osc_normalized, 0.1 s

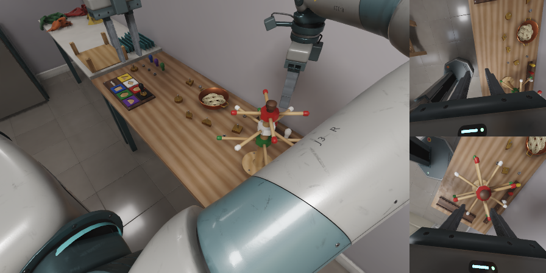R 671 -244 405, 0 0 -100, 100 9 0, 75. L 521 212 498, 0 0 -100, 95 -31 0, 44. Base. Camera 113 -325 803, 56 39 -74, 52 -85 -5

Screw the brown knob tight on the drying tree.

[-0.041, -0.123, 0.012, 0.000, 0.000, 0.000, -0.17, -0.001, -0.005, 0.001, 0.000, 0.000, 0.000, 0.31, 0.000, 0.000, 0.000]
